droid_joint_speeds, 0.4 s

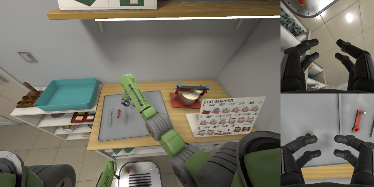R joints -27 15 57 32 47 -131 -11, 541 39 969, 0 -1 -100, 7 100 -1, 34, tips 18 -27 131, 18 22 131, -18 22 131, -18 -22 131. L joints -2 -18 -12 72 146 58 147, 130 256 546, -9 24 -97, -83 51 21, 40, tips 18 28 147, 18 -28 147, -18 -28 147, -18 28 147. Torso joints 778. Base. Camera 109 -4 1620, 64 -4 -77, -7 -100 0

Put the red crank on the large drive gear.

[-0.37, 0.30, -0.39, -0.16, -0.24, 0.41, 0.15, 0.83, 0.000, 0.011, -0.001, 0.000, -0.008, -0.003, 0.000, -0.007, -0.003, 0.000, 0.005, -0.002, 0.00, 0.00, 0.00, 0.00, 0.00, 0.00, 0.00, 0.69, 0.000, 0.000, 0.000, 0.000, 0.000, 0.000, 0.000, 0.000, 0.000, 0.000, 0.000, 0.000, 0.000, 0.000, 0.000, 0.000]
